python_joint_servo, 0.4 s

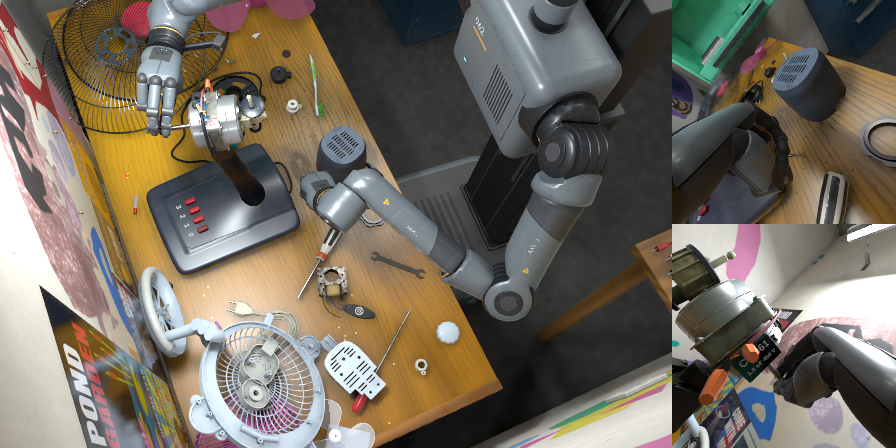R joints 60 41 -24 75 121 -46 -58, 730 -39 397, 38 73 -58, 15 57 81, 1, tips 17 39 123, 24 56 124, 6 56 124, -14 43 56. L joints 23 36 -35 119 62 -76 -36, 472 40 67, 10 0 -100, -1 100 0, 0, tips 17 -39 107, 24 -50 108, 6 -45 65, -13 -42 58. Torso joints 595. Base. Camera 675 587 1384, -16 -35 -93, -95 32 4
right.servo_j([1.043, 0.709, -0.416, 1.310, 2.112, -0.800, -1.009])
right.gripper.move(0.001)
right.move_thumb(0.017, 0.039, 0.123)
right.move_index(0.024, 0.056, 0.124)
right.move_middle(0.006, 0.056, 0.124)
right.move_ring(-0.014, 0.043, 0.056)
left.servo_j([0.399, 0.631, -0.617, 2.075, 1.088, -1.328, -0.626])
left.gripper.move(0.000)
left.move_thumb(0.017, -0.039, 0.107)
left.move_index(0.024, -0.050, 0.108)
left.move_middle(0.006, -0.045, 0.065)
left.move_ring(-0.013, -0.042, 0.058)
torso.move(0.595)
base.move(0.000, 0.000, 0.000)

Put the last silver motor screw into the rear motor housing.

right.servo_j([1.068, 0.675, -0.394, 1.242, 2.137, -0.877, -1.058])
right.gripper.move(0.000)
right.move_thumb(0.021, 0.066, 0.110)
right.move_index(0.023, 0.039, 0.116)
right.move_middle(0.006, 0.043, 0.118)
right.move_ring(-0.013, 0.043, 0.056)
left.servo_j([0.225, 0.724, -0.700, 2.340, 0.553, -1.089, -0.625])
left.gripper.move(0.001)
left.move_thumb(0.018, -0.041, 0.106)
left.move_index(0.024, -0.048, 0.107)
left.move_ring(-0.013, -0.041, 0.058)
